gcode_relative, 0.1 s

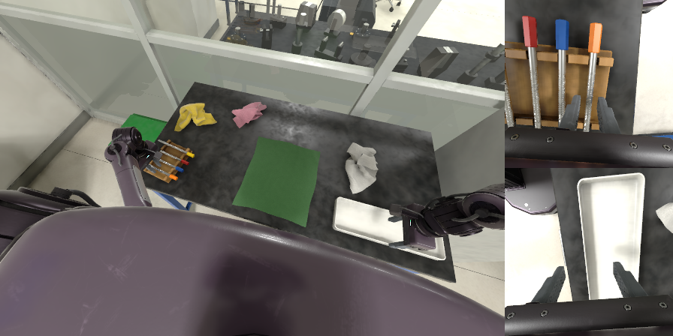R 328 -388 934, 0 0 -100, 100 -4 0, 71. L 379 517 840, 0 0 -100, -98 20 0, 25. Base. Head 15 62. Camera 116 16 1558, 45 12 -88, 26 -97 0

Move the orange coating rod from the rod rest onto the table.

T2 G91 G1 X-0.1 Y0.4 Z-2.2
